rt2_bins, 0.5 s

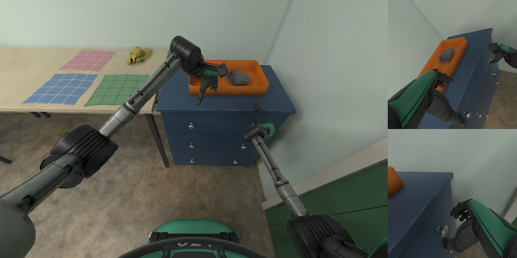R 596 -333 706, 66 -1 -75, -1 -100 0, 56, tips 15 11 124, 21 82 125, 5 82 125, -13 83 122, -28 84 109. L 586 -51 923, 0 0 -100, -81 59 0, 92, tips 15 6 125, 21 -100 126, 4 -100 126, -13 -101 121, -28 -99 105. Base. Head 0 45. Camera 135 0 1285, 61 0 -79, 0 -100 0

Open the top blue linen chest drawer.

0 140 127 115 128 128 128 107 128 128 128 128 128 128 128 128 128 128 128 128 128 128 128 128 128 128 128 128 128 12 128 128 128 128 128 128 128 128 128 128 128 128 128 128 128 128 128 128 128 128
